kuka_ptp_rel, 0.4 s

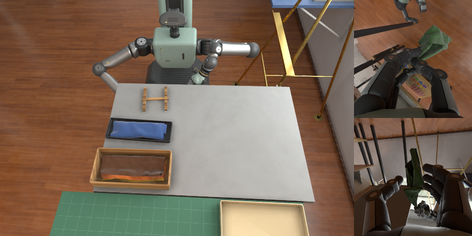R joints 81 61 -112 115 7 25 -25, 498 -39 339, 17 97 -16, -99 17 -3, 40, tips 0 -30 145, 23 28 146, 0 28 147, -23 28 147. L joints 128 52 -86 115 -72 27 101, 503 119 587, 32 -48 -81, -28 77 -57, 0, tips 0 5 144, 23 8 143, 0 -9 150, -23 7 143. Torso joints 54. Base. Camera 1513 134 1870, -54 -6 -84, -5 100 -4

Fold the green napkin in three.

R: PTP_REL {A1 -1.08, A2 1.02, A3 1.43, A4 0.48, A5 2.50, A6 1.98, A7 2.65}
R: GRIP(40.9)
L: PTP_REL {A1 3.24, A2 -0.21, A3 -2.28, A4 -1.41, A5 1.34, A6 2.30, A7 11.83}
